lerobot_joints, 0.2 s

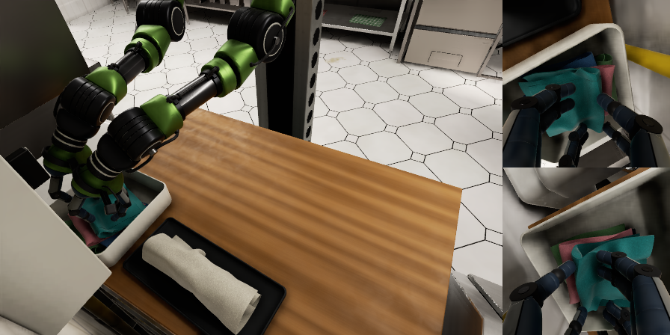R joints -16 45 47 -34 -53 -136, 798 -87 78, 16 -9 -98, -94 29 -17, 27, tips 0 -23 145, 12 21 146, -12 21 146. L joints -11 48 40 38 -37 143, 815 -4 78, 19 -29 -94, 83 -47 31, 28, tips 0 23 145, 12 -22 147, -12 -22 146. Torso joints 686. Base. Camera 959 503 600, -57 -39 -72, -50 86 -7
{"right_j1.pos": -15.8, "right_j2.pos": 45.2, "right_j3.pos": 47.3, "right_j4.pos": -33.7, "right_j5.pos": -53.1, "right_j6.pos": -136.4, "right_grip.pos": 21, "right_thumb_x.pos": 0.0, "right_thumb_y.pos": -22.7, "right_thumb_z.pos": 145.4, "right_index_x.pos": 11.5, "right_index_y.pos": 21.3, "right_index_z.pos": 146.5, "right_middle_x.pos": -11.5, "right_middle_y.pos": 21.2, "right_middle_z.pos": 146.4, "left_j1.pos": -11.5, "left_j2.pos": 47.6, "left_j3.pos": 39.5, "left_j4.pos": 38.3, "left_j5.pos": -37.3, "left_j6.pos": 143.4, "left_grip.pos": 22, "left_thumb_x.pos": 0.0, "left_thumb_y.pos": 22.7, "left_thumb_z.pos": 145.4, "left_index_x.pos": 11.5, "left_index_y.pos": -22.1, "left_index_z.pos": 146.7, "left_middle_x.pos": -11.5, "left_middle_y.pos": -22.1, "left_middle_z.pos": 146.4, "t1.pos": 686.0, "forward.pos": 0.0, "left.pos": 0.0, "turn_left.pos": 0.0}

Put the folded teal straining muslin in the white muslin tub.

{"right_j1.pos": -15.9, "right_j2.pos": 45.0, "right_j3.pos": 49.0, "right_j4.pos": -33.2, "right_j5.pos": -54.4, "right_j6.pos": -137.4, "right_grip.pos": 21, "right_thumb_x.pos": 0.0, "right_thumb_y.pos": -22.8, "right_thumb_z.pos": 145.3, "right_index_x.pos": 11.5, "right_index_y.pos": 21.2, "right_index_z.pos": 146.4, "right_middle_x.pos": -11.5, "right_middle_y.pos": 21.1, "right_middle_z.pos": 146.3, "left_j1.pos": -11.5, "left_j2.pos": 46.9, "left_j3.pos": 42.1, "left_j4.pos": 36.9, "left_j5.pos": -38.8, "left_j6.pos": 145.3, "left_grip.pos": 22, "left_thumb_x.pos": 0.0, "left_thumb_y.pos": 22.8, "left_thumb_z.pos": 145.4, "left_index_x.pos": 11.5, "left_index_y.pos": -21.5, "left_index_z.pos": 146.6, "left_middle_x.pos": -11.5, "left_middle_y.pos": -22.3, "left_middle_z.pos": 146.4, "t1.pos": 686.0, "forward.pos": 0.0, "left.pos": 0.0, "turn_left.pos": 0.0}
